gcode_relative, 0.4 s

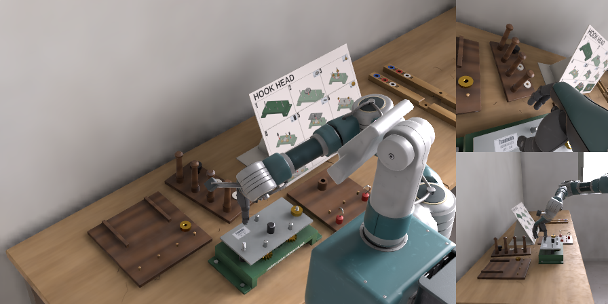R 506 -113 121, 0 0 -100, 77 -64 0, 56, tips 15 11 124, 24 82 125, 6 82 125, -10 40 66, -21 39 59. Base. Camera -320 701 1300, 56 -51 -65, -66 -75 2

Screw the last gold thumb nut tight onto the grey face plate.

G91 G1 X65.8 Y54.3 Z-22.2 A-0.2 B0.1 C7.4 S55.6
